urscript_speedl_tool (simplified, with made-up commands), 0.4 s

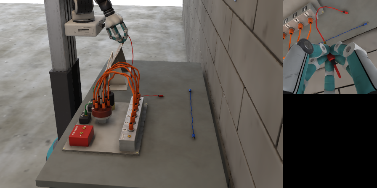R -103 464 1695, 42 90 -9, 91 -42 6, 11, tips 0 -13 144, 11 -3 146, 9 10 144, -9 11 144, -11 -3 146. Base. Camera 832, 0 42 91, 100 0 0

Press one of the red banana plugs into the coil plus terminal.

speedl(in_tool([-0.033, -0.214, 0.088, -0.18, 0.01, 0.09]), a=5)
rq_move(240)
set_thumb([0.000, -0.002, 0.000])
set_index([0.000, 0.000, 0.000])
set_middle([0.000, 0.000, 0.000])
set_ring([0.000, 0.000, 0.000])
set_little([0.000, 0.000, 0.000])
set_base([0.000, 0.000, 0.000])
